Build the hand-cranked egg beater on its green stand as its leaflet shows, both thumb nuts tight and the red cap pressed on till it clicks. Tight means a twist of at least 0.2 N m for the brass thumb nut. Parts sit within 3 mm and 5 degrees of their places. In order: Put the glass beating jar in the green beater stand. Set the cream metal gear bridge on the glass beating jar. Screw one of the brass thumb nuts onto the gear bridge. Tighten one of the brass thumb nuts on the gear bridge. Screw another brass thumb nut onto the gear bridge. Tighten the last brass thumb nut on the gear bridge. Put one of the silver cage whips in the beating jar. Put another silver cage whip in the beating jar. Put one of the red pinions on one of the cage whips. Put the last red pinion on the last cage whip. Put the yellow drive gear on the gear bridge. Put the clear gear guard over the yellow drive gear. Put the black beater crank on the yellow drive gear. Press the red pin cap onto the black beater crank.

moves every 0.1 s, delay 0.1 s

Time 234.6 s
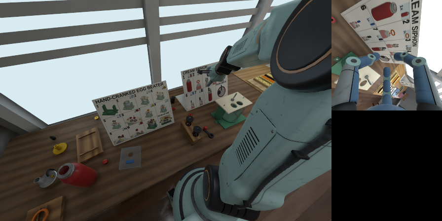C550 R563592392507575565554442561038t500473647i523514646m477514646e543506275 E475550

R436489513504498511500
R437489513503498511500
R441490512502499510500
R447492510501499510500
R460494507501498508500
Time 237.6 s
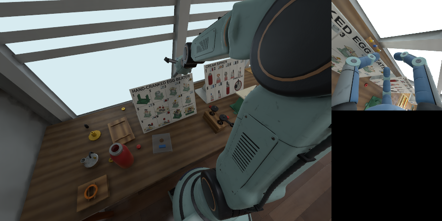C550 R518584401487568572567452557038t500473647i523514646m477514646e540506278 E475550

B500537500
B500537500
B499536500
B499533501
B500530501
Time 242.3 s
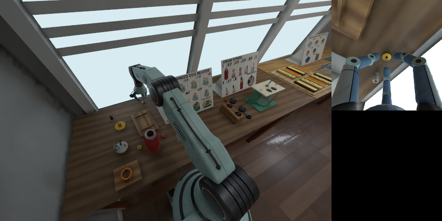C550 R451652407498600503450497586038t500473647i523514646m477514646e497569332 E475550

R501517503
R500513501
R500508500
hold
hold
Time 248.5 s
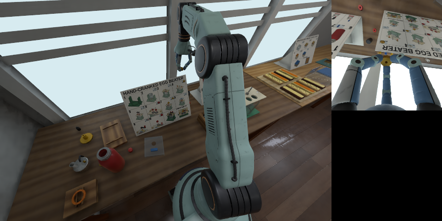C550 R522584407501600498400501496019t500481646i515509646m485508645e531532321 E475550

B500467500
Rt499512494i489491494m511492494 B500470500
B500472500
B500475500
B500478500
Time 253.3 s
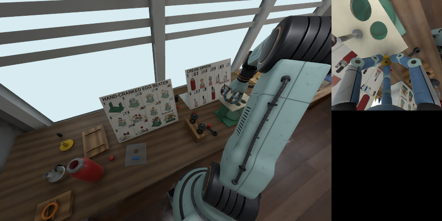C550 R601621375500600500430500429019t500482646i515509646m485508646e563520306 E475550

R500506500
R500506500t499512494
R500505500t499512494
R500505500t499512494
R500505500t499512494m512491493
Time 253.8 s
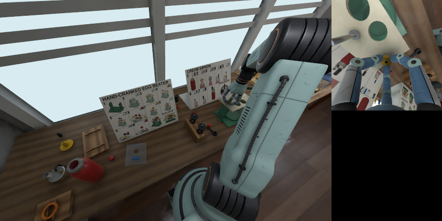C550 R601624375500600499430500429019t500482646i515509646m485508646e564521307 E475550

R500504500t499512495
R500500500t499511495
hold
Rt499512494
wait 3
R500500500500524500500
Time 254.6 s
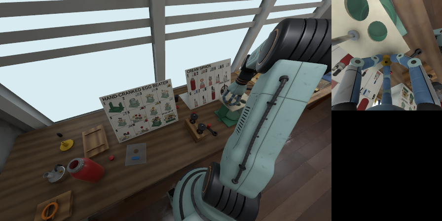C550 R601624375500600500430500429019t500481646i515509646m486508646e564521307 E475550

R499500501500549500500t499516492i484490490m515488490
R500500501500559500500t499517491i482490489m516487489
R500500501500559500500t499517491
R500500501500559500500t499517491
R500500501500560500500
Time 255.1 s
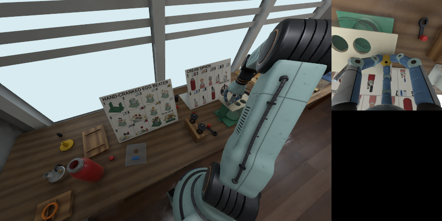C550 R601625375500600500401500512019t500481646i515508645m486508645e564521307 E475550

R500500500500559500500
R500500500500559500500t499517492
R500500500499559500500t499517491
R500500500499561500500t499517491
R500500500500559500500t499517491i483489490
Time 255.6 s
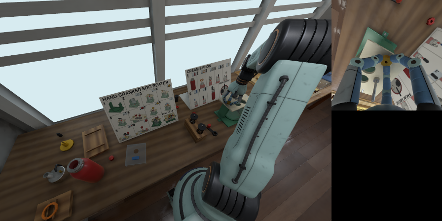C550 R601625375499600500467500594019t500482646i515508645m486508645e564521307 E475550

R500500500500559500500t499517491
R500500500500560500500t499517491
R500500500500558500500t499517491
R500500500500559500500t499517491
R500500500500560500500t499517491m517487489
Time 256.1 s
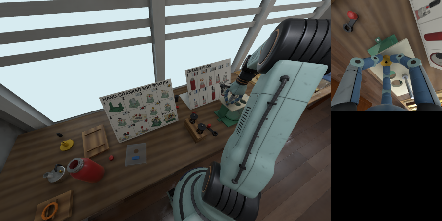C550 R601625375499600501569500572019t500482646i514508645m486508645e564521307 E475550

R500500500500560500500t499517491i484489490
R499500500500559500500t499517491
R499500500500561500500t499517491
R499500500499560500500t499517491m516486489
R499500500499560500500t499517492
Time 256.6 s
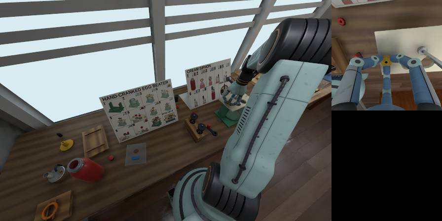C550 R601625375500600501598500481019t500482646i515508645m486508645e564521307 E475550

R499500500500559499500t499517492
R499500500500560499500t499517491
R499500500500560500500t499513494i488492493m513489492
R499501500500560500500t500505498i496497498m504496498
R499500500500556499500t500499500i501500500m499500500
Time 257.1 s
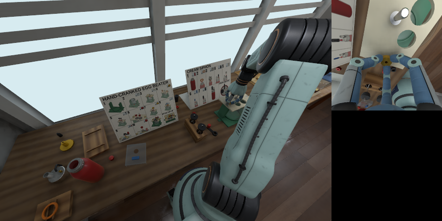C550 R601625375500600500515500401019t500481646i515508645m486508645e564521307 E475550

R499500500500534499500t500497500i502502500m497501500
R500501500500513500500t500497500i502502500m497501500
hold
Ri502501500m498501500
R500500500500496500500t500499500i502501500m497502500
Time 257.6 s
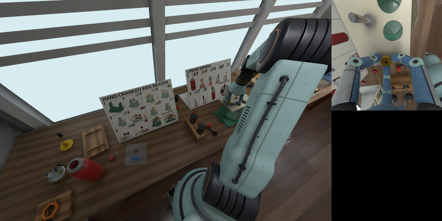C550 R601625375501600500473500404026t500478646i518510646m483510646e564521307 E475550

R500500501500477500500i502501501m497502501
R500499501500456500500t500499501i502501501
R500499501500445501500
R500499500500444501500t500499500
R500500500500444501500
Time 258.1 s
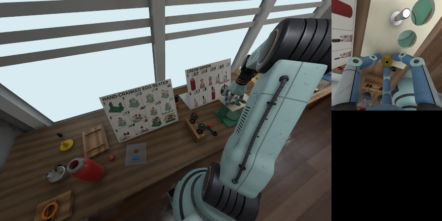C550 R601625375500600500536500407031t500476647i520512647m480512647e564521307 E475550

R500500501500444500500
R501500501500445500500m499500500
R500500500500444500500
R500500500500443501500
R500500500500444501500
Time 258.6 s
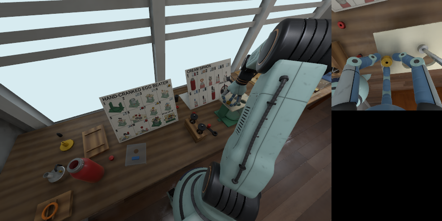C550 R601625375500600500599500484032t500476646i521512647m479512647e564521307 E475550

R500500500500444500500
R500500500500444500500
R500500500500444500500
R500500500500445501500
R500500500500445501500
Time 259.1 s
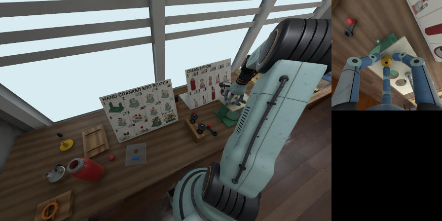C550 R601625375500600500563500578032t500476646i521512647m479512647e564521307 E475550

R500500500500445500500
R500500500500443500500
R500500500500444500500
R500500500500444500500
R500500500500444500500
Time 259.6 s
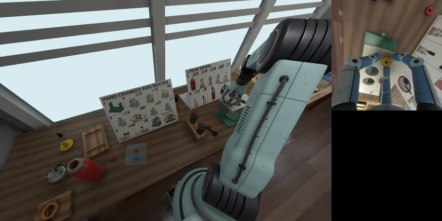C550 R601625375500600500465500594032t500476646i521512647m479512647e564521307 E475550

R500500500500444500500
R500500500500444500500
R500500500500445500500
R500500500500444500500
R500500500500443500500
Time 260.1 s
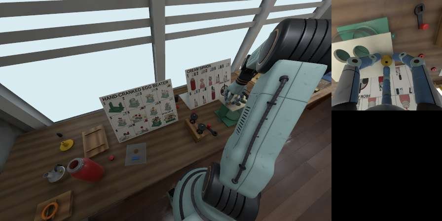C550 R601625375500600500402500517032t500476646i521512647m479512647e564521307 E475550

R500500500500444500500t500505500i496498500m504498500
R500500500500445500500
R500500500500448500500t500505500i495497500m504498500
R500500500500468500500t500505500i496498500m505498500
Rt500502499i496497498m504498498
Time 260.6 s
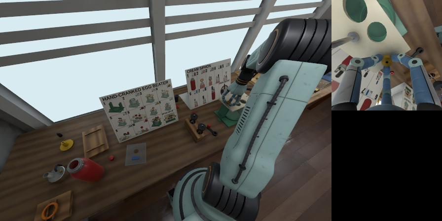C550 R601625375500600500431500428024t500481647i517511647m483510647e564521307 E475550

Rt500508496i489493494m510494495
R500500500500500500500t500510495i486491492m513493493
Rt500510495
Rt500510495i486491492m513493493
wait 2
R499498501
hold
Rt500511495i485491491m514492492
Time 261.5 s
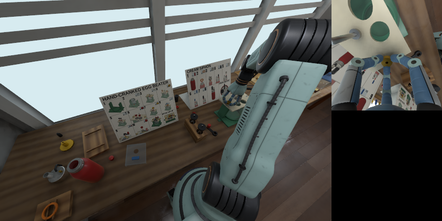C550 R601625375500600500434500425020t500482646i516509646m485509646e564521307 E475550

Rt500513494i483490490m516490491
Rt500514493i481489488m518489489
Rt500515492i480488487m518489488
R499498500500512500500t500514493i481489488m517490489
R499498500500534500500t500513494i482490490m516490491
R499498501500551500500
R499498501500555500500i482492490m514490491
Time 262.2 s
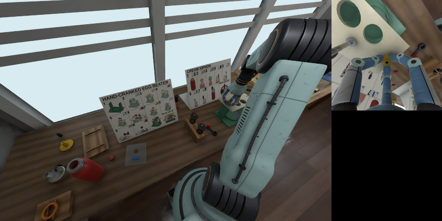C550 R601625375500600500418500442019t500482646i516508646m485509645e564521307 E475550

R499498500500556500500t500512494m514490492
R500499500500557500500i482493490m513491492
R500499501500557500500i483493491
R499498501500556499500
R499498501500556499500
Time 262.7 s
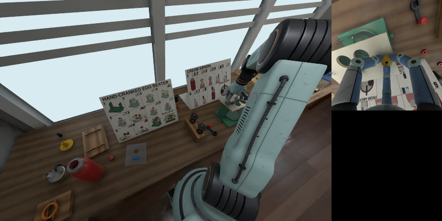C550 R601625375500600500409500541019t500482646i516508646m485509646e564521307 E475550

R500499501500556500500
R500499500500557500500
R500498500500556500500
R500499501500556500500
R500499501500556500500
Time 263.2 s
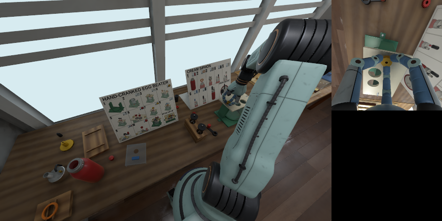C550 R601625375500600500490500599019t500482646i515508646m485508646e564521307 E475550

R500498500500556499500
R500499500500555499500
R499499500501555500500
R500499500501555500500
R500499500500556500500
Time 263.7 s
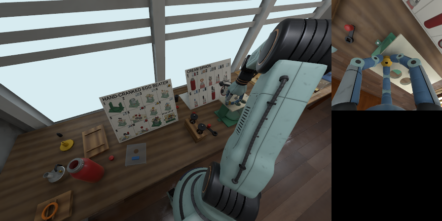C550 R601625375500600500587500550019t500482646i515509646m484508646e564521307 E475550

R500499500500556500500
R500499500500556500500
R499499500500555500500
R499499500500556500500
R499499500500556500500m515490491
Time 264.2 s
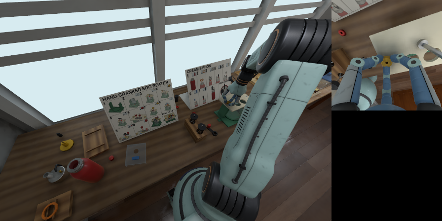C550 R601625375500600500587500451019t500483645i515509646m484509646e564521307 E475550

R499499500499557500500
R499499500499555500500
R499499500500556499500t500506497i491496496m508495496
R499499500500556499500t500500501i499500500m500500501
R499499500500543500500t500498500i502501500m498501500
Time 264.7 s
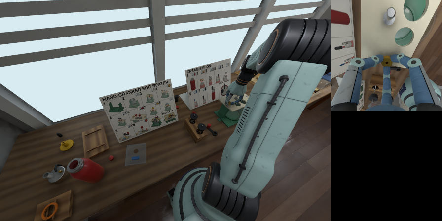C550 R601625375500600500511500401020t500483646i515509646m484509646e564521307 E475550

R499499500500522500500t500496500i503502500m496502500
hold
R500500500
hold
Rt500499500i501501500m499500500
Rt500498500
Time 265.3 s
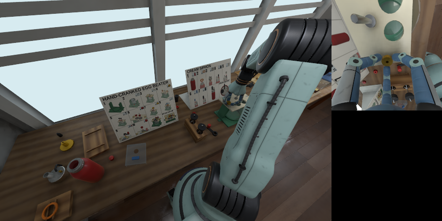C550 R601625375500600500472500404029t500478646i519511647m481511646e564521307 E475550

R500501500m499501500
Ri501500500
hold
Rt500499501
hold
R500500500500496500500
R500500500500477500500
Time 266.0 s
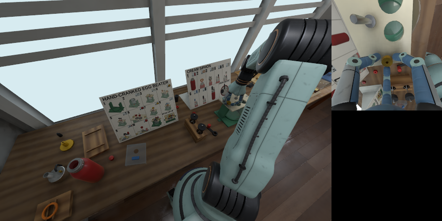C550 R601625375500600500473500404033t500475647i521512647m479512646e564521307 E475550

R500500500500456500500
R500499499500446500500
R500499499500444501500
R500500500500444501500
R501500500500444500500
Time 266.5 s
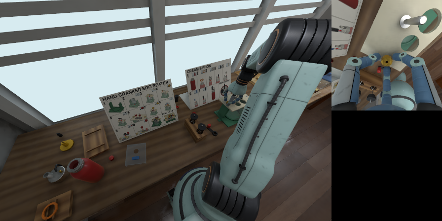C550 R601625375500600500554500416033t500475647i521512647m479512646e564521307 E475550

R500500500500444500500
R500500500500444500500
R500500500500445500500
R500500500500443501500
R500500500500445501500
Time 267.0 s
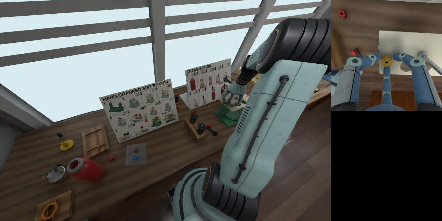C550 R601625375500600500600500505033t500475647i521512647m479512646e564521307 E475550

R500500500500446500500
R500500500500444500500
R500500500500443500500
R500500500500445500500
R500500500500445500500
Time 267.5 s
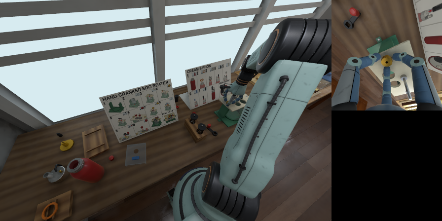C550 R601625375500600500547500588033t500475647i521512647m479512646e564521307 E475550

R500500500500444501500
R500500500500444501500
R500500500500444500500
R500500500500445500500
R500500500500443500500
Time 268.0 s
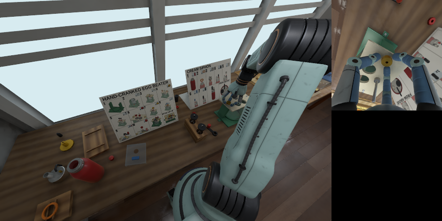C550 R601625375500600500448500585033t500475647i521512647m479512646e564521307 E475550

R500500500500444500500
R500500500500444500500
R500499500500445500500
R500500500500445500500
R500500500500445500500t500506500i495497500m504497501
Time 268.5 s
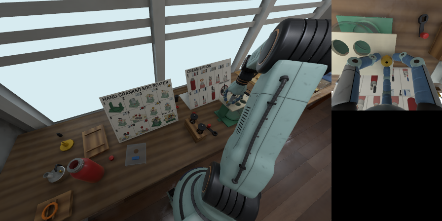C550 R601625375500600500400500497033t500475647i521512647m479512646e564521307 E475550

R500500500500445500500
R500500500500448500500t500506500i495497500m504497500
R500500500500466500500t500502499i498499499
Rt500508496i491495495m510495495
Rt500514493i484491491m517491490
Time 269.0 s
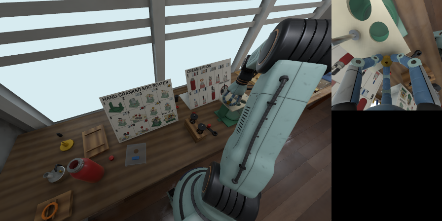C550 R601625375500600500433500426023t500481647i516509647m483509647e564521307 E475550

Rt500516492i482489489m520490488
Rt500516492i481488488m520490488
Rt500516492m521490488
R499498500i481488488
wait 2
R499498499500523500500i481489489m519490489
R499498499500546500500t500514493i482490490m518491490
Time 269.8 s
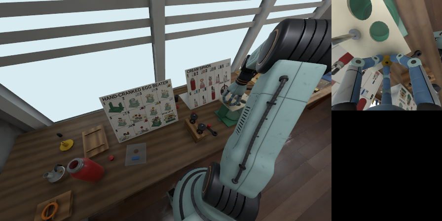C550 R601625375500600500430500429019t500482646i515508646m485508646e564521307 E475550

R499498499500554500500t500514494i483493491m516491491
R500498500500556500500t500513494m514490492
R500498500500555500500i483495492m513490492
R499498500500556500500t500512494i484496492
R499499500500557500500t500511495i484496493m512490493
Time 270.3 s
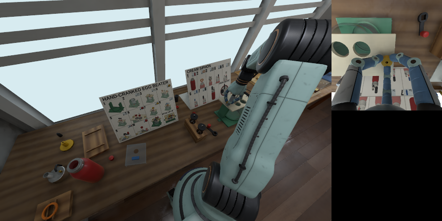C550 R601625375500600500402500522019t500482646i516507646m485510646e564521307 E475550

R499499500500556499500i485496493m512491493
R499498500500556499500m512491493
R500499500500556500500i486496493m512491493
R500499500500556500500t500511495
R500499500500555500500t500510495i487496494m511492494
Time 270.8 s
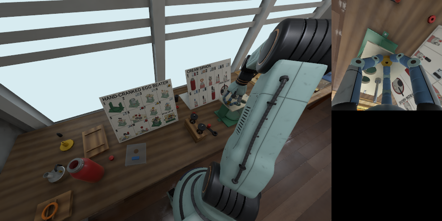C550 R601625375500600500470500595020t500482646i515508646m484509646e564521307 E475550

R500499500500555500500
R500499500500556500500
R500499500500555500500
R500499500500555500500
R500499500500556499500
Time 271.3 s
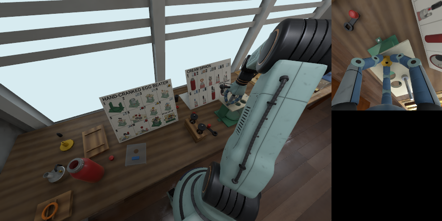C550 R601625375500600500567500574020t500482646i515508646m484509646e564521307 E475550

R500499500500555499500
R500499499500556500500
R500499499500557500500
R500499499500556500500
R500499499500556500500
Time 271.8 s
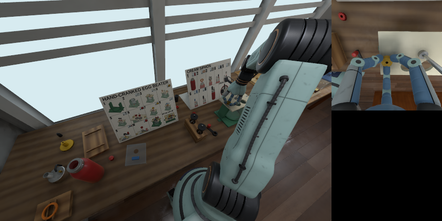C550 R601625375500600500598500480020t500482646i515509646m484509646e564521307 E475550

R500499499500556500500
R500499499500556500500
R500499499500556500500m512492493
R499499499500556500500t500508497i490496495m509494495
R499499499499555499500t500503499i496499499m503498499
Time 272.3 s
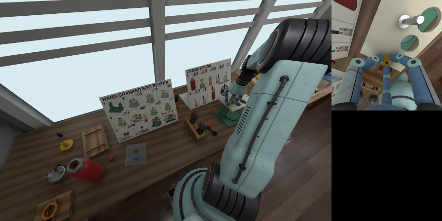C550 R601625375500600501532501405020t500482646i515508646m484509646e564521307 E475550

R499499499499552500500t500499500i501501500m499501500
R499499499500533500500t500497500i502502500m497502500
R500499499500512500500t500496500i503503500m496502500
R500500500
Rm497501500
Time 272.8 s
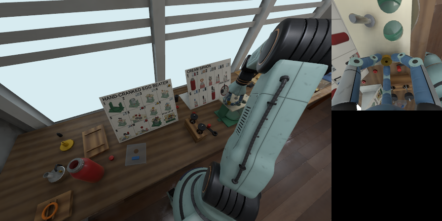C550 R601625375500600500472500404028t500478647i519510646m481511647e564521307 E475550

Ri502501500
Rt500499500
Ri501501500
R500501500
hold
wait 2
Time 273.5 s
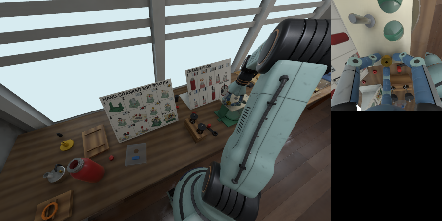C550 R601625375500600500473500404032t500476647i521512647m479512646e564521307 E475550

R500500500500475500500
R500499501500450500500
R500499501500441500500
R500500500500441500500
R500500500500440501500
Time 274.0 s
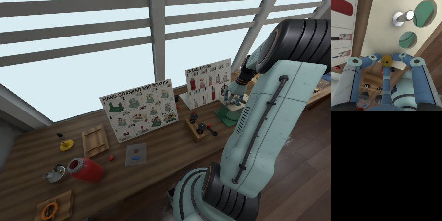C550 R601625375500600500541500409032t500476647i521512647m479512646e564521307 E475550

R500500500500441501500
R500500500501439500500
R500500500501439500500
R500500500500439500500
R500500500500440500500
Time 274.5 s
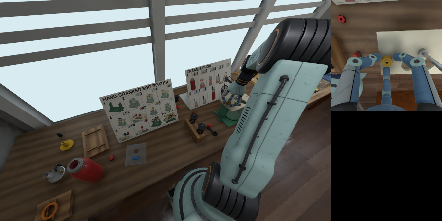C550 R601625375500600501600500496032t500476647i521512647m479512646e564521307 E475550

R500500500500439501500
R500500500500439500500
R500500500500440500500
R500500500500440500500
R500500500500441500500
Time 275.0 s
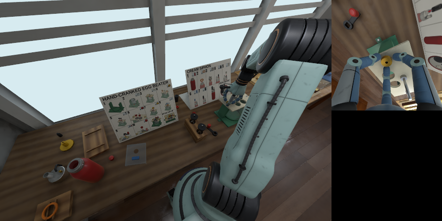C550 R601625375500600501546500589032t500476647i521512647m479512646e564521307 E475550

R500500500500440500500
R500500500500440500500
R500500500500440500500
R500500500500441500500
R500500500500441500500
